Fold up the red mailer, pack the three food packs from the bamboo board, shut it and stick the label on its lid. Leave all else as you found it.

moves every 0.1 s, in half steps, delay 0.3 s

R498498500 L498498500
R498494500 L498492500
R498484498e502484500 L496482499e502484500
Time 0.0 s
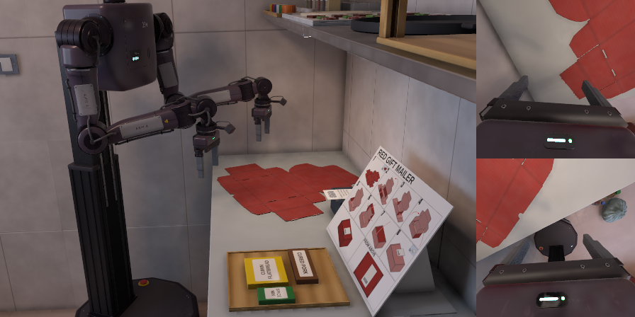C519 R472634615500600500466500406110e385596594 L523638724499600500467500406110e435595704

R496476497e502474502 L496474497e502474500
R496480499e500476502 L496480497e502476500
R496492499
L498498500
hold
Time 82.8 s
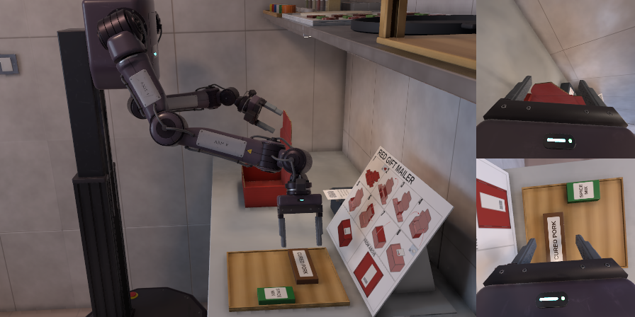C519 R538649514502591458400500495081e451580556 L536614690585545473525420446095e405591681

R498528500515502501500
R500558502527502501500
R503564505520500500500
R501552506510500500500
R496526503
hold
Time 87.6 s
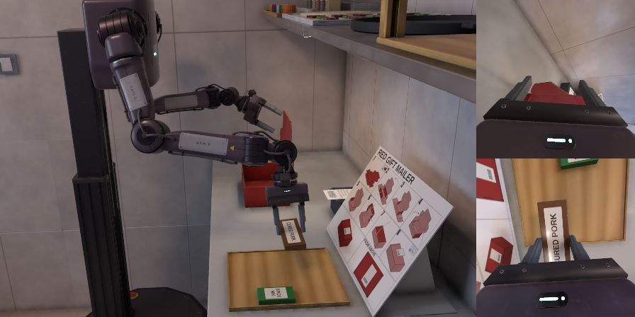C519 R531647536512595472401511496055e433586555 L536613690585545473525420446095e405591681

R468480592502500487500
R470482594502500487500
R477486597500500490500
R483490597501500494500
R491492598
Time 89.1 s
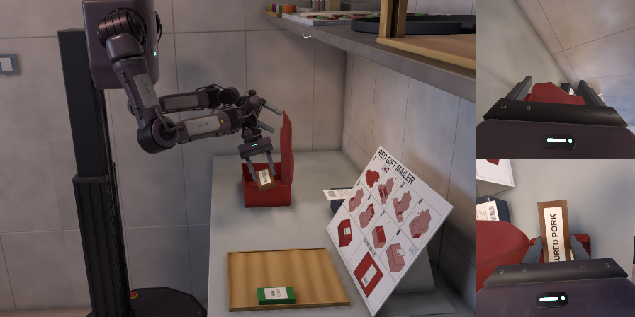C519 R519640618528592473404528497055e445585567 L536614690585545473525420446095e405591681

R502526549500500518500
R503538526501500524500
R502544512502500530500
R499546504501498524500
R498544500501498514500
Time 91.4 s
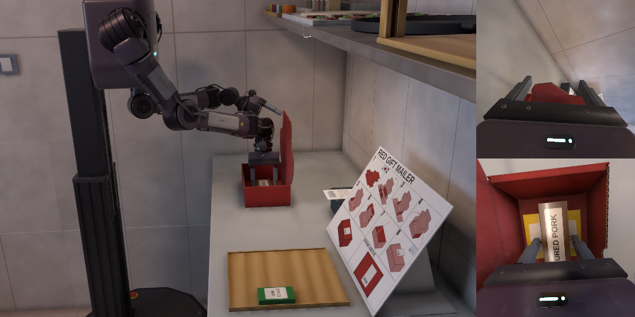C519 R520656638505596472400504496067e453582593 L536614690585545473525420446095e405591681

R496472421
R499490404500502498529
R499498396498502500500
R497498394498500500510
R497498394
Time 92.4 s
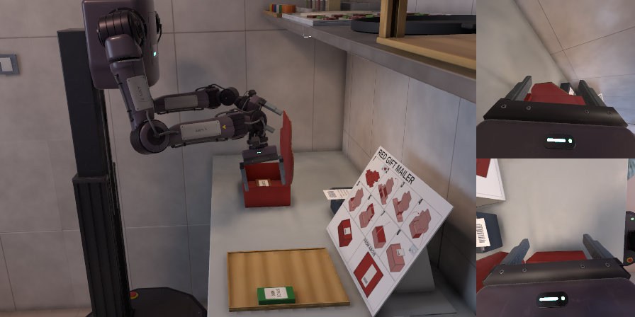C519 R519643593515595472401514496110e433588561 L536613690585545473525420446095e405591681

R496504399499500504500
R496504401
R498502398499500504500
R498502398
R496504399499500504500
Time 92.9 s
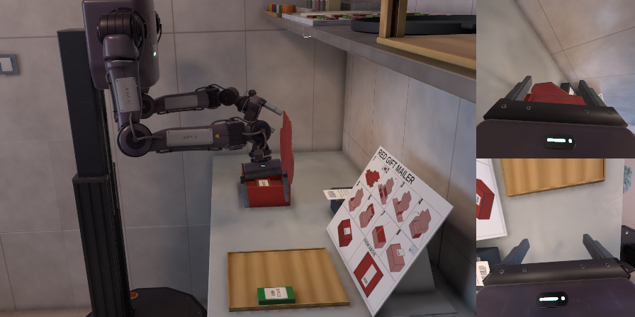C519 R519645564512595472401511496110e425588557 L536614690585545473525420446095e405591681

R496504399e509496486
R498502400498500502500
R498502398499500504500
R498502398
R498502398498500502500
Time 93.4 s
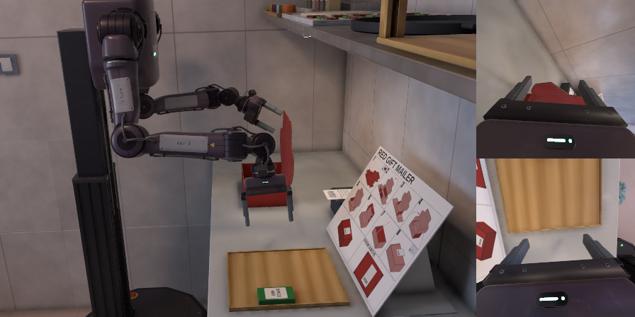C519 R519646538509595471400508496110e424588556 L536614690585545473525420446095e405591681

R496502401499500504500
R498502400499500504500
R498502400
R496500399498500502500
R496500399499500504500
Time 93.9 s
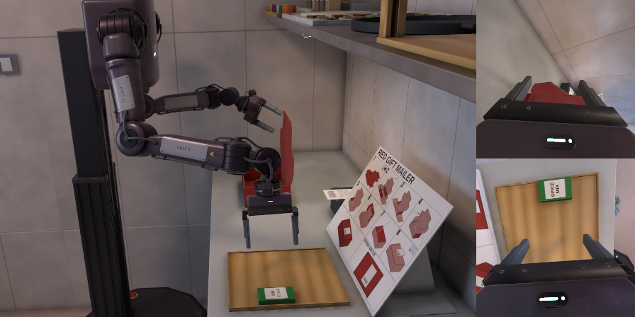C519 R519648507504596471400503496110e432584549 L536613690585545473525420446095e405591681

R496500407
R497500445e529470470
R497498486
hold
R497496505
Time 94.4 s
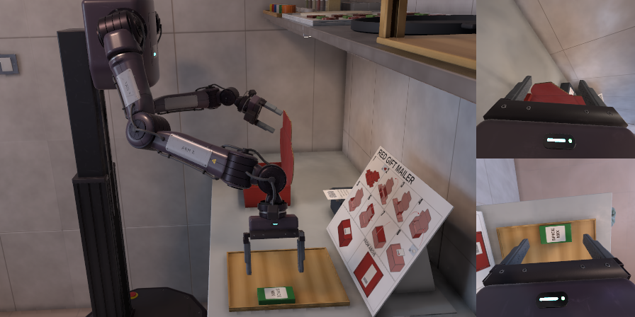C519 R519649482502596471400501496110e440577540 L536613689585545473525420446095e405591681

R498502502500500502500
R500532502
R500560502
R498562502
R498544502
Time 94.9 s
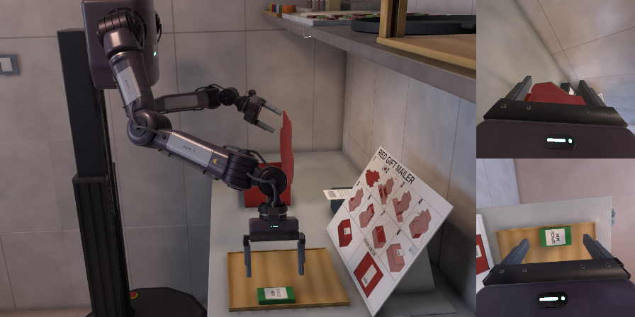C519 R519652482501596471400500496110e442575538 L536613690585545473525420446095e405591681

R496520503
hold
hold
R496498503500502500468
hold
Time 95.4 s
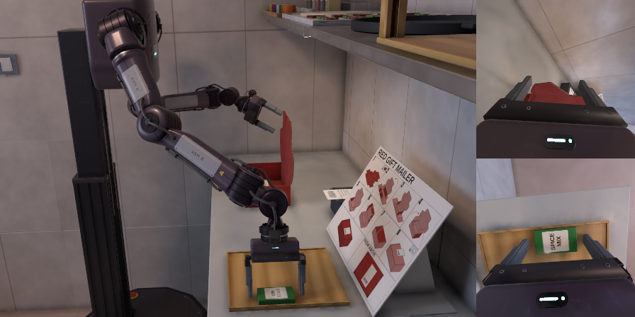C519 R519663482501596471400500496110e447573539 L536613690585545473525420446095e405591681

hold
hold
hold
hold
hold
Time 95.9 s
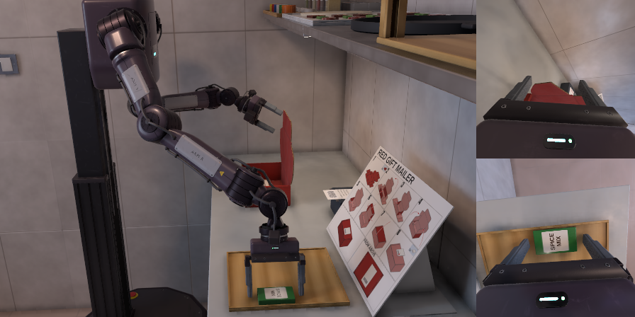C519 R519663482501596471400500497102e447573539 L536614690585545473525420446095e405591681

hold
R498490502
R498454502
R498422502
R496440501
hold
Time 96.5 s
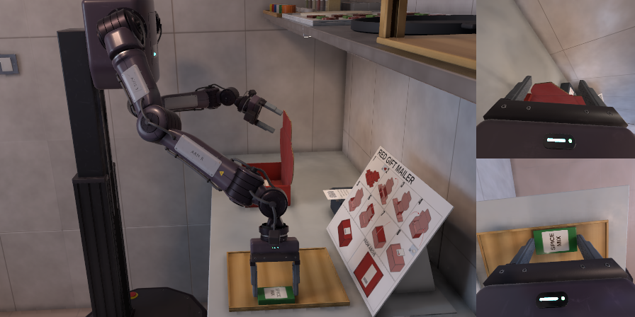C519 R519661482500596471400499497084e445574539 L536614690585545473525420446095e405591681

hold
hold
hold
hold
R495494505
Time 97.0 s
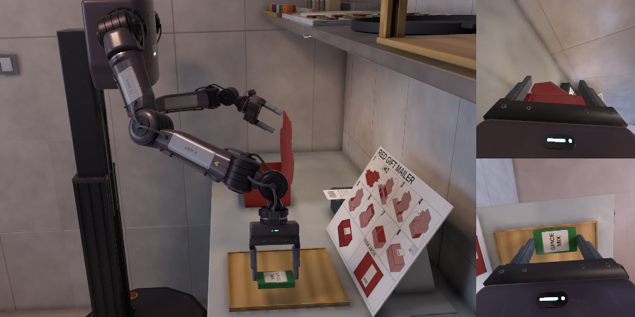C519 R519652482501596471400500497084e443575539 L536613690585545473525420446095e405591681

R495494507
hold
hold
R499492547499500496500
R498486592498500492500
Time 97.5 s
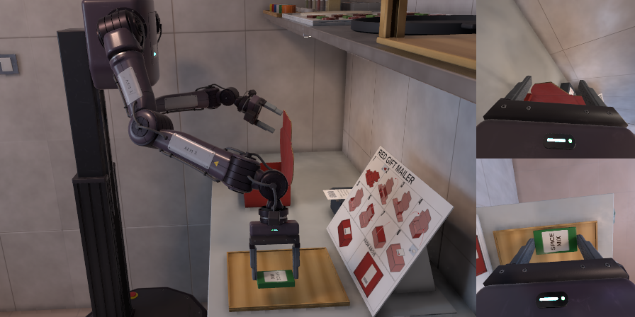C519 R519651482501596471400500497084e442575539 L536613690585545473525420446095e405591681

R495486609500498492500
R497484609500500492500
R499486608500500492500
R499490606500500492500
R499490604500500492500e471512520
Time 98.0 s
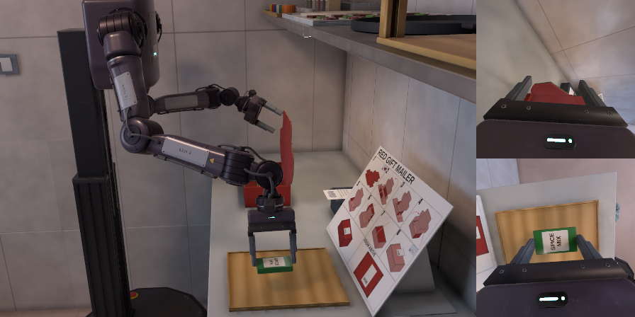C519 R519649501506595471400505496084e431584548 L536613690585545473525420446095e405591681

R499488604500500492500e474508513
R499486604500500492500e480506512
R499486606500500492500
R499486606500500492500
R499488604500500492500
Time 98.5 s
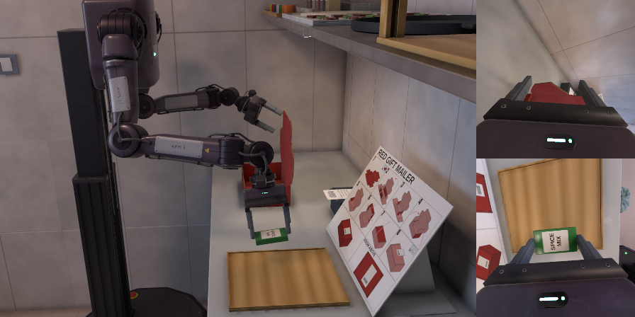C519 R519647527513595471401512496084e422587553 L536614690585545473525420446095e405591681

R501488604500500492500
R501486604501500494500
R501486604500500492500
R499488606500498492500
R499488604501498494500
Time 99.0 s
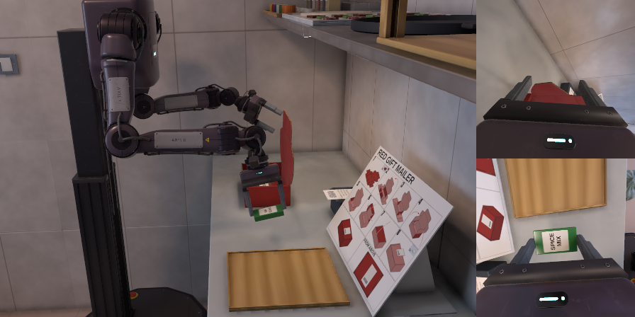C519 R519643557520593471402520497084e420587553 L536613690585545473525420446095e405591681

R501490604501500494500
R501494604
R501496604502500498500
R501496606
R501496606
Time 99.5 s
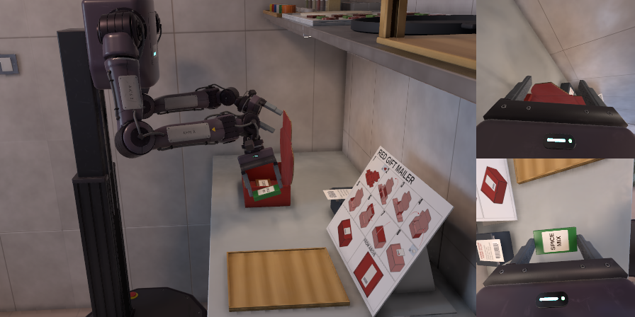C519 R519640589527592471404527497084e433585553 L536613690585545473525420446095e405591681

R501496606
R501496604
R502500600500500502500
R504506589501500506500
R504520562501500516500
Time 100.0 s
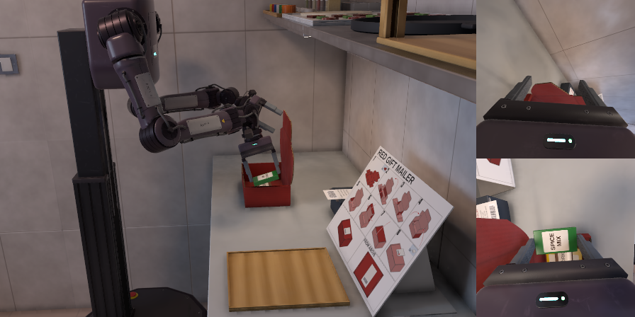C519 R520640618527592471404528497084e447585568 L536614690585545473525420446095e405591681

R503534534501500524500
R501544516501500524500
R499546506500498518500
R498544500500498512500
R497538496502500508513
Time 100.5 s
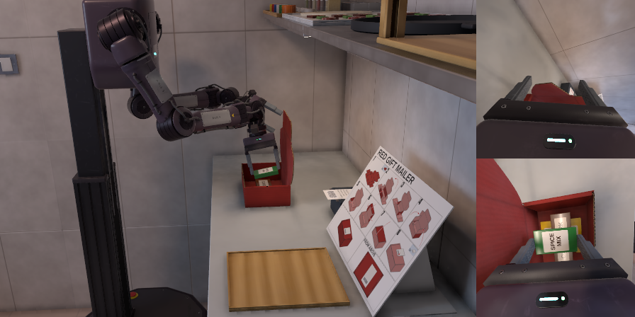C519 R521645636516594471401516497084e452584585 L536614690585545473525420446095e405591681

R497522496
hold
hold
R498500498500500500500
hold
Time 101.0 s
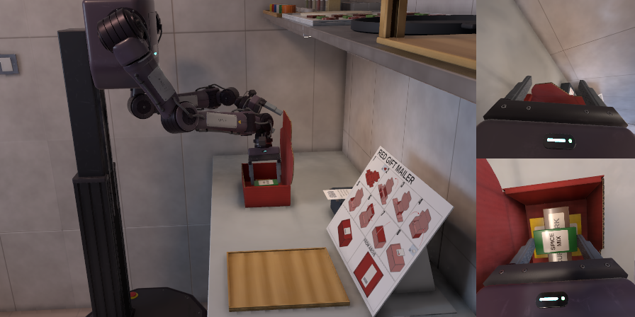C519 R521656637505595471400504497090e453582594 L536614690585545473525420446095e405591681

hold
hold
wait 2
R499498494
R499500494
hold
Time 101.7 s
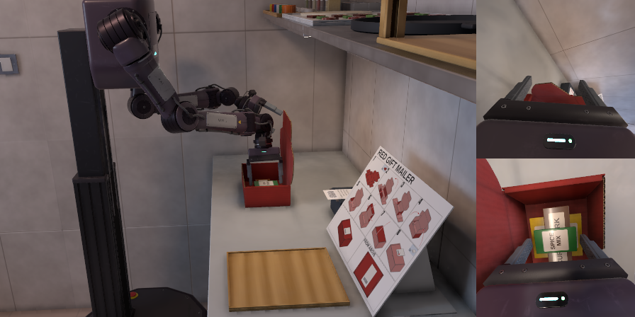C519 R521656637505595471400504497097e453581594 L536614690585545473525420446095e405591681

hold
hold
R497458496501500484500
R493422497506498470497
R487424496514492471500
R487438495519488474500
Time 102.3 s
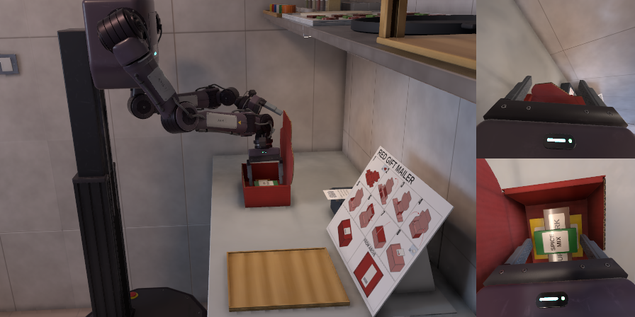C519 R522655636507595471400506497097e452583590 L536614690585545473525420446095e405591681

R491444496522486475500
R494448499523484475494
R494448499524482477500e463504436
R493448497524482477500e461500440
R493448495524484477500e457500448
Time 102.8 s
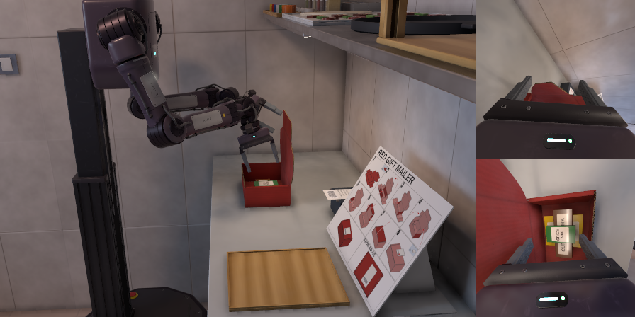C519 R519636636534593489406534491089e443587570 L536613690585545473525420446095e405591681

R495448497524484477496
R505448495523484475500
R515448495523486475500
R527448493523486473500
R535448489523486473500e473494479
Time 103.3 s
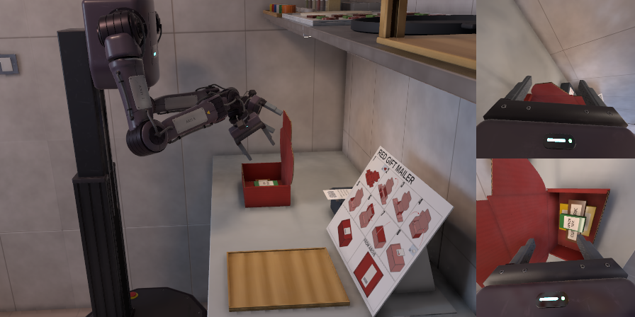C519 R518622636554582517418556487085e431587555 L536613690585545473525420446095e405591681

R540446488523486473500
R542446487523486473500
R543448489523488473500
R537452491522488475500
R521468494513492483500
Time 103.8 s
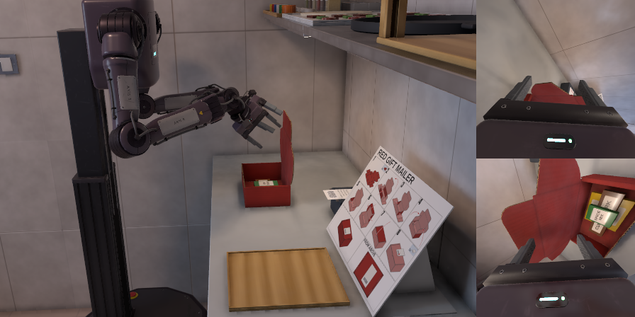C519 R527608633568563539435576491085e424586550 L536614690585545473525420446095e405591681

hold
hold
hold
hold
hold
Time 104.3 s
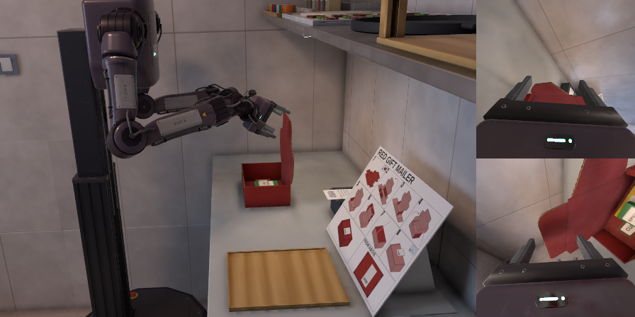C519 R534599631573544553450587498085e423584547 L536613690585545473525420446095e405591681

R500500502
hold
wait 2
R513506502e517500503
R527514501
R533516502
